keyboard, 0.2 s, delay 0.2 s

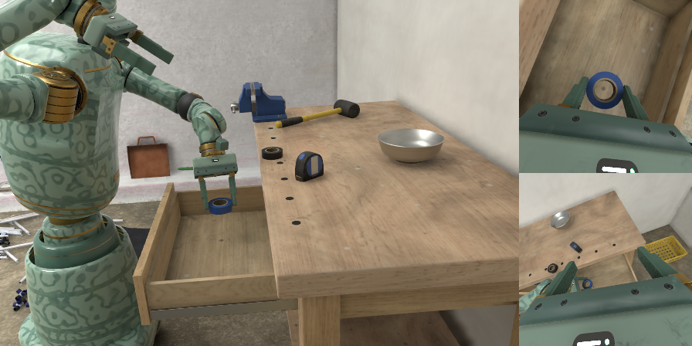R -196 99 853, 81 59 -6, -9 2 -100, 110. L -129 481 1039, 10 86 -50, -98 0 -20, 61. Camera 590, -2 36 93, 100 6 0

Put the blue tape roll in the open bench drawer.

L> f25 x10
